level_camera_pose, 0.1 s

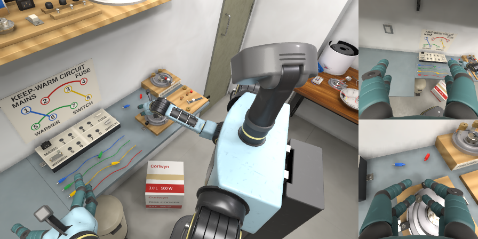R -102 906 876, -36 69 62, 86 -2 52, 23, tips 19 -20 131, 19 20 131, -19 15 130, -19 -13 129. L -209 490 182, -62 46 63, 66 -12 74, 112, tips 19 66 131, 19 -66 131, -19 -66 131, -19 66 131. Base. Camera 976, 6 75 66, 100 -8 0
R474727469464569562586498552023t500500500i500500500m500500500r500500500 L448622296438546563566488574112t500500500i500500500m500500500r500500500 B500500500

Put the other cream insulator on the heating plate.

R474728469464569562586498552024m500497499r500503499
